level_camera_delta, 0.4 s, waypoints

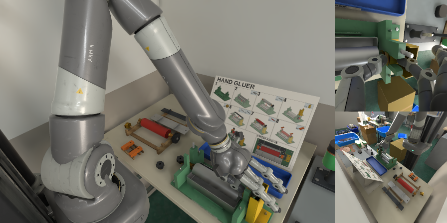R 186 553 370, 42 88 -20, 64 -45 -62, 19, tips 0 -20 176, 30 94 176, 0 23 179, -30 94 176. Base. Camera 1518, -6 55 83, 99 10 0

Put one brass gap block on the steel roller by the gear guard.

R500498500500500500505t500496500i500501500m500501500r500501500 B500500500
